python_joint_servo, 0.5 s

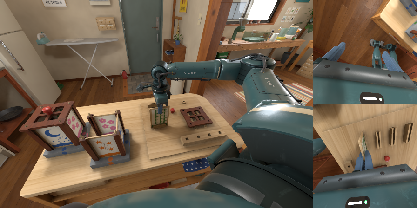R joints 93 63 -98 107 -90 85 -23, 434 -303 132, -1 -1 -100, 92 -39 -1, 4. L joints -4 116 23 109 120 -97 27, 352 385 342, 0 0 -100, 0 -100 0, 110. Torso joints 390. Base. Head -35 40. Camera 99 -49 528, 63 -44 -64, -57 -82 0
right.servo_j([1.624, 1.097, -1.716, 1.873, -1.574, 1.483, -0.395])
right.gripper.move(0.004)
left.servo_j([-0.078, 2.023, 0.395, 1.903, 2.099, -1.687, 0.474])
left.gripper.move(0.110)
torso.move(0.390)
base.move(0.000, 0.000, 0.000)
head.move(-0.610, 0.697)

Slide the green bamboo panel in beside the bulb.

right.servo_j([1.748, 1.010, -1.609, 1.857, -1.447, 1.661, -0.447])
right.gripper.move(0.000)
